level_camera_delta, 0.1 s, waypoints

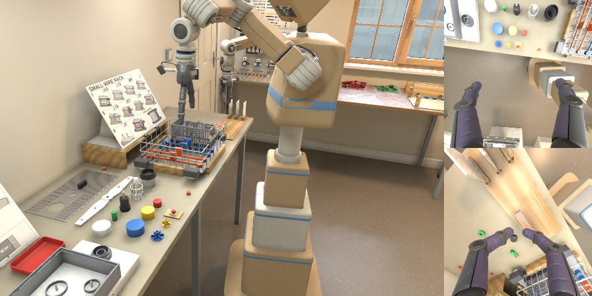R 41 563 1801, 0 100 -1, 54 -1 -84, 15, tips 0 -16 146, 0 15 146. L -96 327 932, 0 100 0, 13 0 99, 126, tips 0 75 146, 0 -74 147. Base. Camera 725, 1 43 90, 100 -3 0

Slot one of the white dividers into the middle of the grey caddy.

R515501572501463500501t500500500i500500500 L500500500500500500500
